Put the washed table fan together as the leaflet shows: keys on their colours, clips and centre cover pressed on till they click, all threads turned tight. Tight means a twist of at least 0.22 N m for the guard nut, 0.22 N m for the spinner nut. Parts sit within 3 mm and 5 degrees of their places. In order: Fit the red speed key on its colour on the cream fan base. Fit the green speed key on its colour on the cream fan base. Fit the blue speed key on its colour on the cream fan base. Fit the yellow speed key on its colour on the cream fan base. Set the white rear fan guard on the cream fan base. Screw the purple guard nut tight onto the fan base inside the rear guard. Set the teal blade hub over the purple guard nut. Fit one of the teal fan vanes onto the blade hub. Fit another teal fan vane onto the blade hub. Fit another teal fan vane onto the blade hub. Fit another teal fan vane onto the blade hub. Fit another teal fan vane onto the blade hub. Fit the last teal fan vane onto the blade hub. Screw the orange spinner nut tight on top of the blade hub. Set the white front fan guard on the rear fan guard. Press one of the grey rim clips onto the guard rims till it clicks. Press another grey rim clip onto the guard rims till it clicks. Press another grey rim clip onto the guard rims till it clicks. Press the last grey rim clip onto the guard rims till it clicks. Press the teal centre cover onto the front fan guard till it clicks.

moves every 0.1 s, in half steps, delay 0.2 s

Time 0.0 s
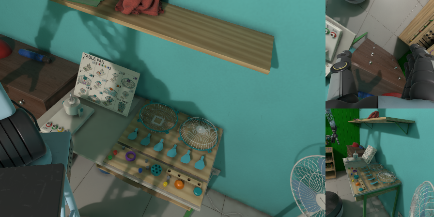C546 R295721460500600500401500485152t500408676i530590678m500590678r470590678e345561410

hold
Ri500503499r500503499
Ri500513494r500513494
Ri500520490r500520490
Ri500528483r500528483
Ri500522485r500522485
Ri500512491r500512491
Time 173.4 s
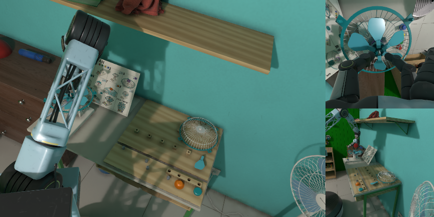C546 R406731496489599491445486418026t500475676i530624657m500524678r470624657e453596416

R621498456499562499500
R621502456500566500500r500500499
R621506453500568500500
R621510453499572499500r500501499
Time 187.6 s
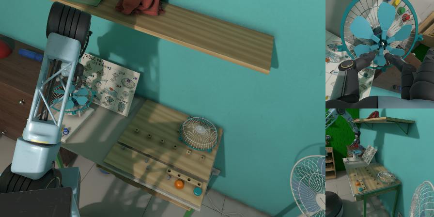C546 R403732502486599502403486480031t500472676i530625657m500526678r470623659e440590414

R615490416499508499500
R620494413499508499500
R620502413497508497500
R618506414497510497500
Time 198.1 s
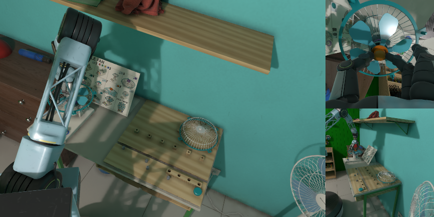C546 R397737499499600496461496408030t500472675i530594677m500525677r470594676e442598421

R500500500500606500500
R500502500500604500500
R499500499500604500500
R500500500500604500500
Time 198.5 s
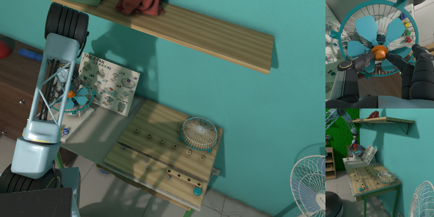C546 R397737499497600498409496458030t500472675i530594677m500525677r470594676e433593419

R500502500500604500500
R499500499500604500500
R500500500500604500500
R500500500500604500500
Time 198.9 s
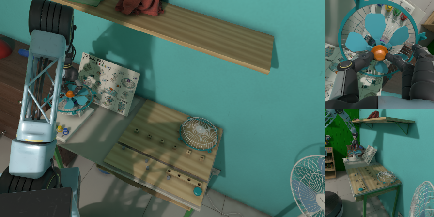C546 R397737499496600500402496521030t500472675i530594677m500525677r470594676e423590417

R500500500500604500500
R499502499500604500500
R499502499500604500500
R499500499501604499500
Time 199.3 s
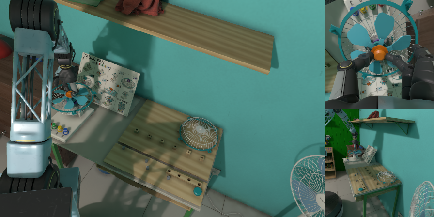C546 R397737499498600503442496581030t500472676i530594677m500525677r470594676e413588415

R499500499501604499500
R499500499500604500500
R500502500500604500500
R500502500500604500500
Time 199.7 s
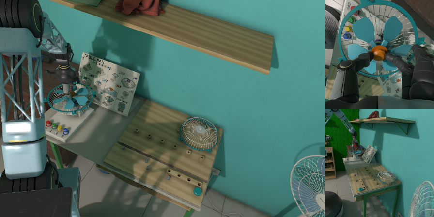C546 R397737499500600504512496599030t500472675i530594677m500525677r470594676e401588413

R499500499500604500500
R500500500500604500500
R500500500500604500500
R499500499500604500500
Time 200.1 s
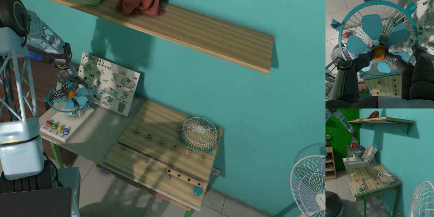C546 R397737499503600502575497566030t500472676i530594677m500525677r470594676e390590412

R500502500500604500500
R500502500500604500500
R500500500500604500500
R500500500500604500500
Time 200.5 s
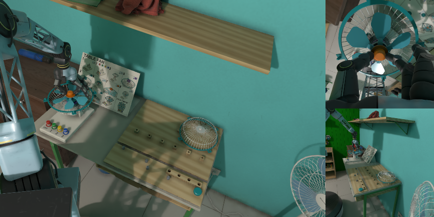C546 R397737499503600500600497498030t500472676i530594677m500525677r470594676e379594412

R500500500500604500500
R500500500500604500500
R500500500500604500500
R500502500500604500500
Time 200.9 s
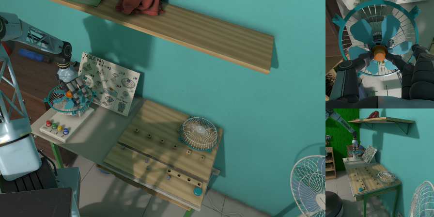C546 R397737499502600497566497425030t500472676i530594677m500525677r470594676e370599412

R500500500500604500500
R500500500500604500500
R500500500500604500500
R500500500500578500500
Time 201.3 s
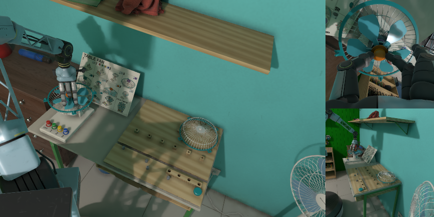C546 R397737499500600497508497400030t500472676i530594677m500525677r470594676e362604412

R500500500500540500500
hold
hold
Rt500513496m500480493
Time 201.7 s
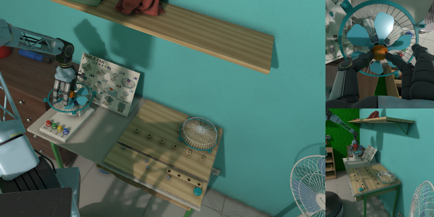C546 R397737499499600497472496404030t500472676i530594677m500525677r470594676e358607412

Rt500506498m500490497
R500498500t500499500m500500501
R501496499m500501500
R501496499499494501500
R503498500499460501500t500499500m500501499
R501500501500422500500
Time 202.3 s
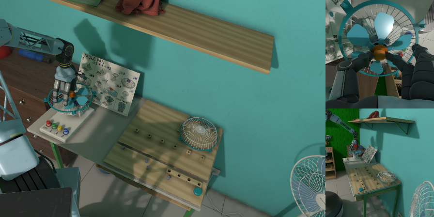C546 R397737499499600497473496404033t500470676i530594677m500527678r470594676e358606412

R500500500500402500500t500496500i500504498m500505500r500504498e528478500
R499498499500398500500t500496500i500516491m500505501r500516492
R499500499500398500500i500517491r500520489
R500500500500396500500i500516490m500502500r500519488
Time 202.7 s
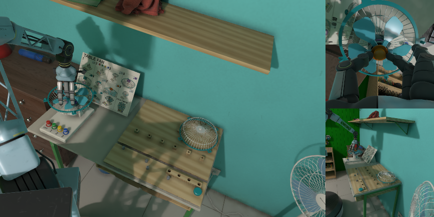C546 R397737499500600496525496403038t500468676i530596676m500530678r470596675e364602412

R500500500500394500500t500499500i500515489r500514490
R500500500500394500500i500513490r500510491
R499500499500394500500r500507494
R501498499500394500500i500505496
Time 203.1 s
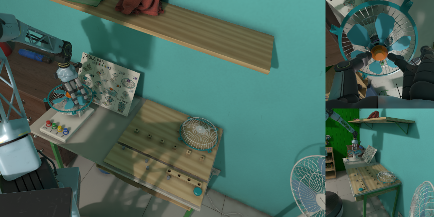C546 R397737499503600497584496446043t500466676i530617663m500532678r470620662e373597412

R500498500500394500500r500505496
R500500500501396501500
R501500499499398501500r500503497
R501500499499398501500
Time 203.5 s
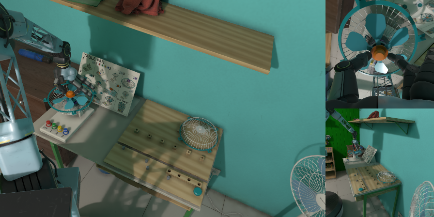C546 R397737499504600500598496518043t500466676i530624657m500532678r470623659e383592412

R500500500500398500500
R501500499501398501500
R501498499500400500500
R503498500499400501500
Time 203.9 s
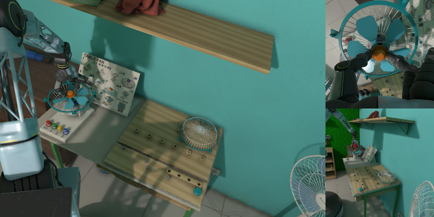C546 R397737499502600503554496584043t500466676i530625657m500532678r470625657e394589412

R500502500499398501500
R500500500499398501500
R501500499500400500500
R501500499500400500500
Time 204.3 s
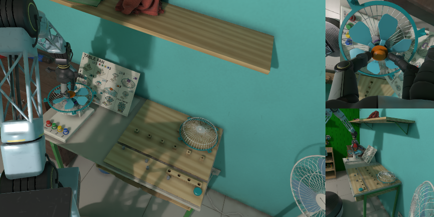C546 R397737499500600503495497600043t500466676i530625657m500532678r470625657e405588414

R501500499500398500500
R501500501499398501500
R501500501499398501500
R501502501499398501500
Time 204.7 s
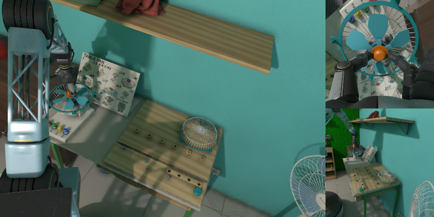C546 R397737499498600502430497572043t500466676i530625657m500532678r470625657e416589415

R501500501501396501500
R500500500500394500500
R500500500500394500500
R499502501499394501500
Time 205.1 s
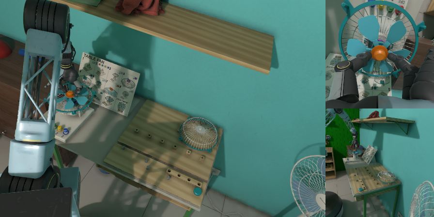C546 R397737499497600500400497507043t500466676i530625657m500532678r470625657e427591417

R500502500499394501500e541520512
R500500500500394500500
R497500500500394500500
R499500501500394500500
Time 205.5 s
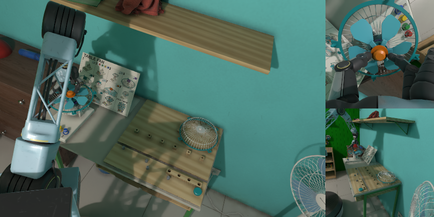C546 R397737499498600497429496430043t500466676i530625657m500532678r470625657e436595420

R501500501500394500500
R500500500500394500500t500502500m500499500
R499500499500394500500
R499502499499398501500t500501500m500500501
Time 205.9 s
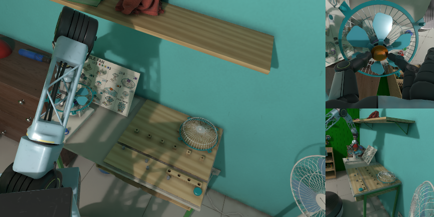C546 R397737499500600496487496401043t500466676i530625657m500532678r470625657e444599422

R500502500499428501500t500504500m500497500e534522508
R500502500500468500500t500507500m500493500e524516507
R499502499500496500500t500505500m500490500e518512504
R499500499500508500500t500505500m500495500e514510503
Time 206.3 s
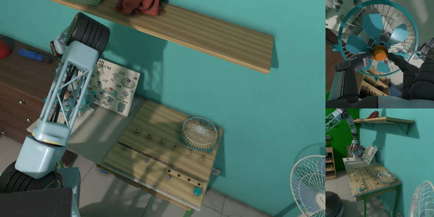C546 R397738499502600496546495411037t500469676i530625657m500530678r470625657e451604424

R500502500500540500500t500502499m500498499e499500499
R500502500500576500500t500507498i500498502m500491497r500496503
R500502500500600500500t500510496i500494506m500484494r500493506
R501500499500606500500t500512496i500492506m500481493r500493506
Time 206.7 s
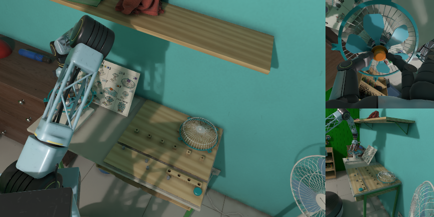C546 R397738499501600496530495405033t500471676i530625657m500528679r470625657e451603424

R501500499500606500500i500492506m500480493r500492506
R501500499500606500500i500492506r500492506
R501500499500606500500i500492505r500492506
R501500499499606499500i500492505r500492505
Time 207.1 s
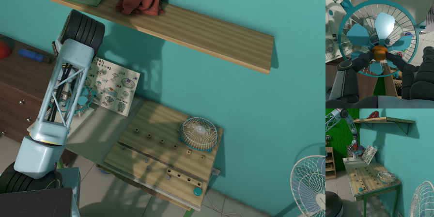C546 R397738499498600496458496409032t500472675i530616664m500527678r470616664e443598421

R501500499499604499500i500492505r500492505
R500500497500604500500i500492505r500492505
R500500497500606500500i500492505r500492505
R500500497500606500500i500491504r500492504
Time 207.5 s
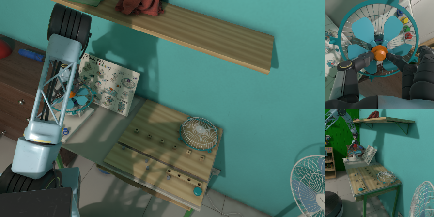C546 R397738499496600498408496462032t500472675i530606670m500527678r470606670e433594419

R499500499499606499500
R499500499499606499500i500495502m500481494
R499500499500604500500r500497501
R499500499500602500500
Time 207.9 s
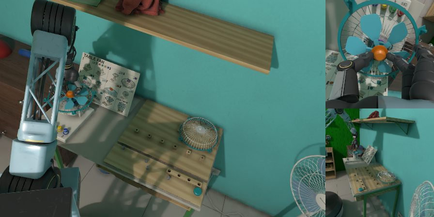C546 R397738499496600501406496535032t500472675i530596675m500527678r470597675e423590417

R499500499500602500500
R499500499499602499500
R499500499499600499500
R497500500499600499500
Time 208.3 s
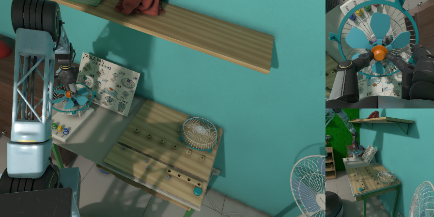C546 R397738499498600503454496589032t500472675i530595676m500527679r470595676e412589415

R497500500500600500500
R497500500500602500500
R497500500499604499500
R497502500499604499500
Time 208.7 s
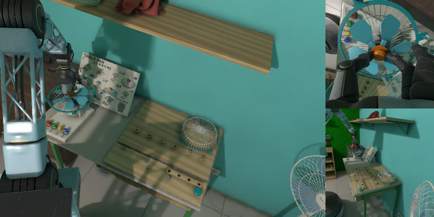C546 R397738499500600503531497595032t500472675i530595676m500527679r470595676e401589413

R499502501499604499500
R499500501500606500500
R499500501500606500500
R500502500500606500500
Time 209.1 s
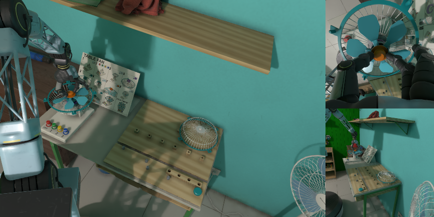C546 R397738499503600502582497557032t500472675i530595676m500528679r470595676e389591413

R500502500500604500500
R500500500500604500500
R500500500500606500500
R501502501500606500500
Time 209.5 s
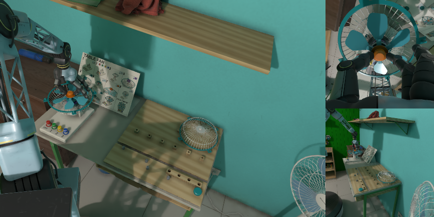C546 R397738499504600499599496486032t500472675i530595676m500528679r470595676e379595412

R501500501500606500500
R500500500500604500500
R500502500500600500500
R501502499500596500500e455528501
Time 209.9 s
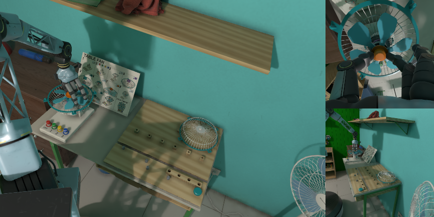C546 R397738499502600496556496417032t500472675i530595676m500528679r470595676e369600412

R501500499500596500500
R501500499500598500500
R501500499500584500500
R501500499500548500500
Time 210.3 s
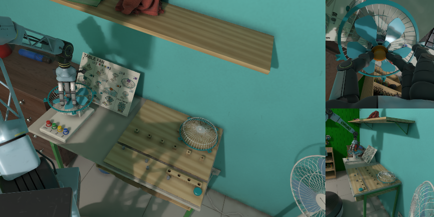C546 R397738499499600496491495401032t500472675i530595676m500527679r470595676e361605413

R501500499500516500500
hold
hold
Rt500507498m500488496
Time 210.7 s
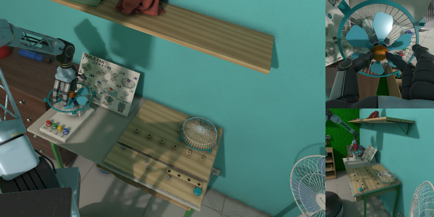C546 R397738499498600496469495405032t500472675i530595676m500527679r470595676e359607413

R501498499t500501500m500498500
Rt500499500m500501500
R499496499500492500500
R499496499500460500500t500499500m500502500
R499498499500422500500m500502500
R500500500500400500500t500496500m500505500
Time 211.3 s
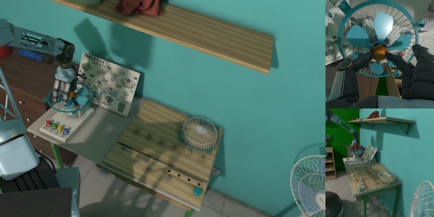C546 R397737499499600496487495401035t500470676i530595676m500529679r470595676e360606412

R500500500500396500500t500495500i500513493r500513493
R499498499500396500500t500495500i500517491r500517491
R501498499501398501500t500498500i500517490m500501499r500517490
R501500499501398501500i500515490r500515490
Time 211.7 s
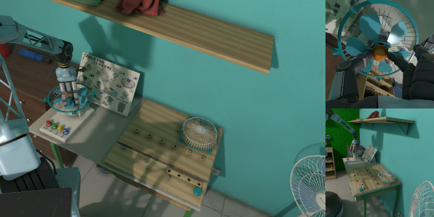C546 R397737499502600496549496413044t500466676i530605671m500533679r470605671e368601412

R500500500500398500500i500513490r500513490
R500498500500396500500i500510492r500510492
R500498500500396500500i500506495r500506495
R501500499500398500500
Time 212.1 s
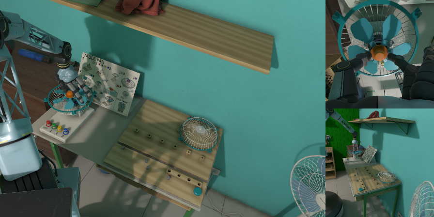C546 R397737499504600498597496476044t500465676i530622659m500533678r470622659e377596412

R501500499500398500500
R501500499500398500500
R501498499500398500500
R500500500499398501500
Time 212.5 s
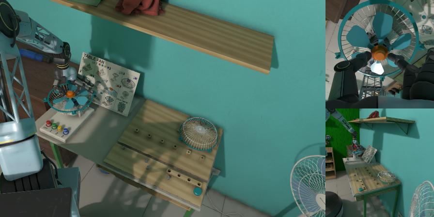C546 R397737499504600501588496546044t500465676i530624657m500533678r470624657e387591412

R500500500499396501500
R503500500500396503500
R503500500501398501500
R501500499500398500500e548496505
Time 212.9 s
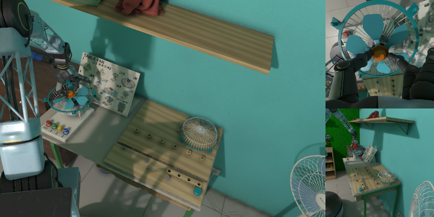C546 R397738499502600503543497590044t500465676i530624657m500533678r470624657e398589413

R500500500500398500500
R500500500499398501500
R501500501499398501500
R501500501500398500500
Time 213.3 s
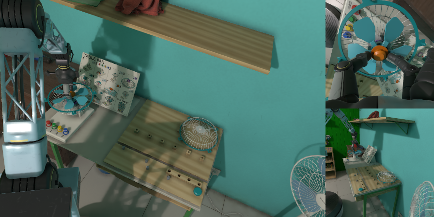C546 R397738499499600503464497593044t500465676i530624657m500533678r470624657e408588414

R500500500500396500500
R501500499500396500500
R501502501499398501500
R499502501499398501500
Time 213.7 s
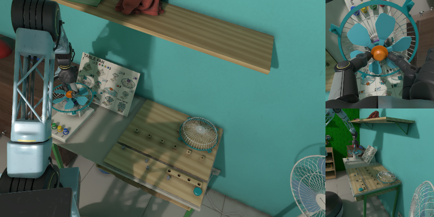C546 R397738499497600501411497545044t500465676i530624657m500533678r470624657e419589416

R499500501499398501500
R500498500500396500500
R501500501500394500500
R500502500500394500500
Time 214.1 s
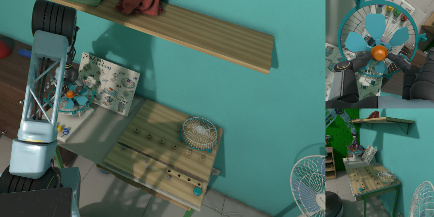C546 R397738499497600498404497474044t500465676i530624657m500533678r470624657e430593418

R500502500499394501500
R499500499499392501500t500503500m500498500
R499500501500392500500t500504499m500494499
R497500500500402500500t500502500m500499500
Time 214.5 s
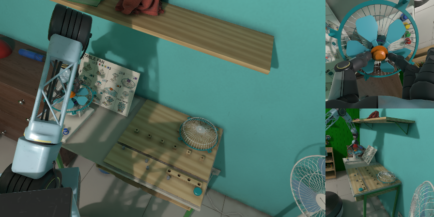C546 R397738499498600496448495414043t500466676i530624657m500532678r470624657e440597421

R499502501500440500500t500504500m500497500
R501502499500478500500t500506500m500495500
R499502499501500501500t500509500m500491500
R499500499500514500500t500511500m500489500
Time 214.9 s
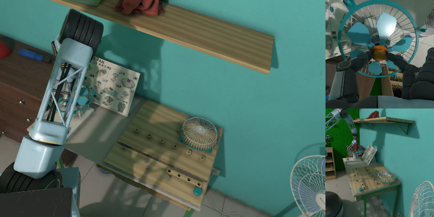C546 R397738499500600495483496402035t500469676i530624657m500528678r470624657e445600423

R501500499500550500500t500505498i500499501m500491497r500499501
R501502499500584500500t500515494i500494505m500475490r500494505
R500502497500604500500t500525489i500493506m500460480r500493506
R500502500500608500500t500528488i500492506m500458479r500492506
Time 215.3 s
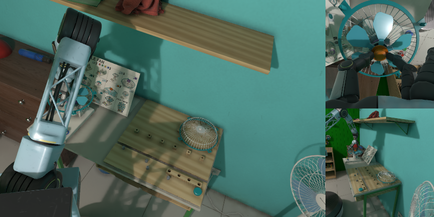C546 R397738499498600497446496416031t500472676i530621660m500527679r470621660e441598421

R500502500500608500500t500529488i500492506m500457478r500492506
R501500499500606500500i500492506r500492506
R501500499500606500500i500492505r500492505
R501500499499606499500i500492505m500456477r500492505
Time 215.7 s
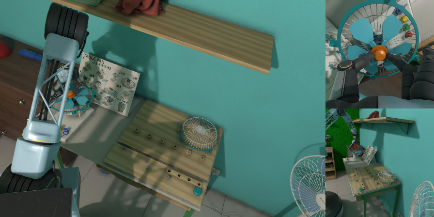C546 R397738499496600498406496467031t500473675i530613666m500527679r470613666e433594419

R499500499500606497500i500492505r500492505
R499500499500606497500i500492505r500492505
R499500499500606497500i500492505r500492505
R499500499499606499500
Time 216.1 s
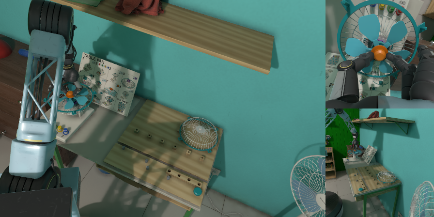C546 R397738499496600501408496540031t500473675i530603672m500527679r470604672e423590417

R499500499499604499500
R499500499499602499500
R499500499499600499500
R499500499499600499500
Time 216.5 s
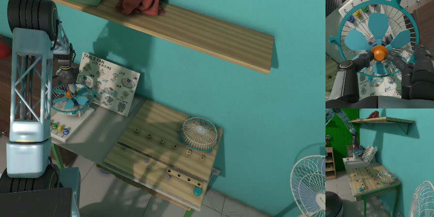C546 R397738499497600503459496591030t500473675i530598675m500527679r470598675e412589415

R499500499499600499500
R499500499499602499500
R499500499499602499500
R500500500497602500500
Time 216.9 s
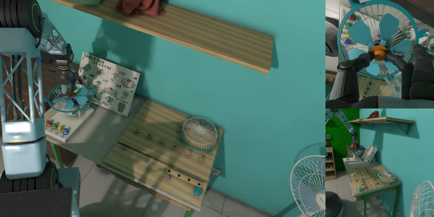C546 R397738499501600504529496596030t500473675i530598676m500527679r470598675e400589413

R500500500497604500500
R500500500497606500500
R500500500500606500500
R500500500499604501500
